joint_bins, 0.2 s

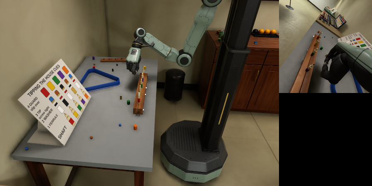R joints 1 9 114 40 -107 -60, 505 123 119, 2 3 -100, 24 97 3, 1, tips 22 40 128, 25 67 131, 8 54 76, -13 52 68. Torso joints 693. Base. Camera 346 1323 767, 9 -83 -55, -99 -11 1

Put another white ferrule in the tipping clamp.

109 120 149 115 138 163 0 128 128 128 128 128 128 128 128 128 128 128 128 128 128 128 128
